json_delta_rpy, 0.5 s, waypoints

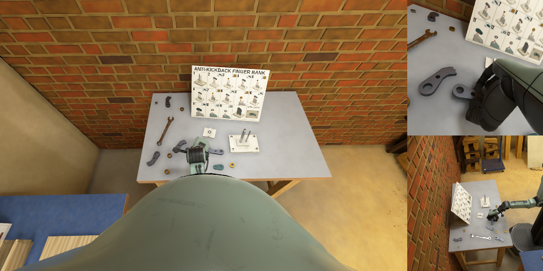R 530 76 846, 4 22 -97, 94 -33 -4, 7, tips 22 37 128, 25 73 131, 8 53 77, -13 50 69. Base. Camera 100 4 1709, 53 3 -85, 5 -100 0

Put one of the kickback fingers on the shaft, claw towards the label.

{"arm": {"position": {"x": 13.9, "y": -54.1, "z": 70.3}, "rotation": {"roll": -0.4, "pitch": -0.3, "yaw": 4.1}, "grip": 0.00, "thumb": {"thumb_x": 1.0, "thumb_y": 9.7, "thumb_z": -3.9}, "index": {"index_x": 1.2, "index_y": -11.1, "index_z": -6.1}, "middle": {"middle_x": 0.0, "middle_y": 0.4, "middle_z": -1.2}, "ring": {"ring_x": 0.0, "ring_y": 1.8, "ring_z": -2.5}}, "base": {"forward": 0.1, "left": 0.0, "turn_left": 0.0}}
